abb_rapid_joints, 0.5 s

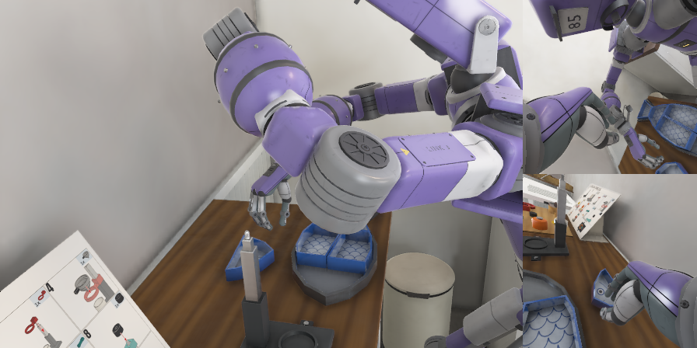R joints 101 42 -82 112 67 -50 32, 493 -5 883, -10 19 -98, 72 69 6, 21, tips 15 29 124, 21 65 125, 4 65 125, -13 66 122. L joints 133 55 -72 101 141 -74 -69, 441 94 1172, 25 -37 -90, 46 86 -22, 16, tips 15 -31 125, 21 -63 125, 4 -62 125, -13 -63 121. Torso joints 380. Base. Camera 206 916 1417, 29 -87 -39, -96 -28 -8
T_ROB_R: MoveAbsJ [101.4,42.1,-81.6,111.5,66.6,-50.3,31.5], vmax, fine, tool0;
T_ROB_R: g_MoveTo 21.2;
T_ROB_R: Set_thumb [15.2,28.7,124.1];
T_ROB_R: Set_index [21.1,65.0,125.1];
T_ROB_R: Set_middle [4.1,64.9,124.9];
T_ROB_R: Set_ring [-12.5,66.0,121.7];
T_ROB_L: MoveAbsJ [133.3,54.7,-72.3,101.4,140.5,-74.4,-68.7], vmax, fine, tool0;
T_ROB_L: g_MoveTo 16.1;
T_ROB_L: Set_thumb [14.9,-31.5,124.7];
T_ROB_L: Set_index [21.5,-62.7,125.4];
T_ROB_L: Set_middle [4.4,-62.3,124.8];
T_ROB_L: Set_ring [-12.5,-62.8,121.2];
Set_torso [380.2];
Set_base [0.0,0.0,0.0];

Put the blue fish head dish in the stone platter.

T_ROB_R: MoveAbsJ [96.9,38.0,-75.1,91.0,103.0,-47.8,-18.2], vmax, fine, tool0;
T_ROB_R: g_MoveTo 21.3;
T_ROB_R: Set_thumb [15.4,28.6,124.1];
T_ROB_R: Set_index [21.1,65.0,125.0];
T_ROB_R: Set_middle [4.1,64.9,124.8];
T_ROB_L: g_MoveTo 16.6;
T_ROB_L: Set_thumb [14.9,-31.6,124.7];
T_ROB_L: Set_middle [4.9,-62.7,124.7];
T_ROB_L: Set_ring [-12.5,-62.3,121.1];
Set_base [-0.1,0.0,0.0];
